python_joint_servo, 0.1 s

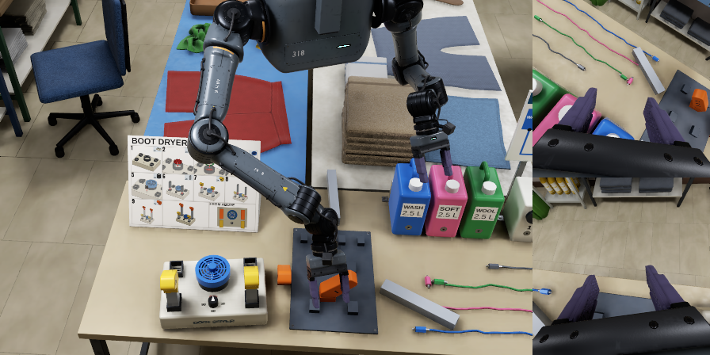R joints 62 29 -93 79 -33 -46 -59, 631 -150 1037, 61 -4 -79, -8 -100 -1, 70. L joints -21 21 1 139 -37 -77 -123, 391 251 1156, 62 5 -79, 8 -100 0, 70. Torso joints 679. Base. Camera 1486 -581 2383, -69 21 -69, 28 96 0
right.servo_j([1.075, 0.508, -1.620, 1.373, -0.583, -0.806, -1.030])
right.gripper.move(0.070)
left.servo_j([-0.371, 0.358, 0.012, 2.431, -0.646, -1.340, -2.142])
left.gripper.move(0.070)
torso.move(0.679)
base.move(0.000, 0.000, 0.000)

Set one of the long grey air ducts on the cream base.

left.servo_j([-0.370, 0.358, 0.012, 2.431, -0.647, -1.341, -2.143])
base.move(-0.006, -0.018, 0.093)
